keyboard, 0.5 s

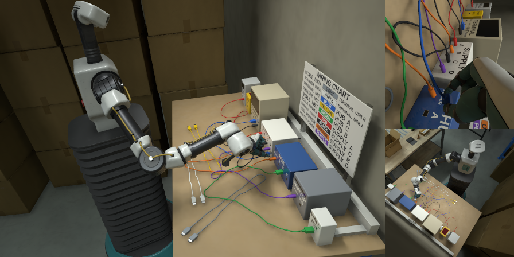R 231 723 892, 72 69 6, -8 -1 100, 3, tips 7 33 124, 16 58 125, 7 45 62, -10 43 56, -22 42 51. Base. Camera 1658, -6 53 84, 99 10 0

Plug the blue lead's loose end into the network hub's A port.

> w1 x3 B -4 -16 -0.6
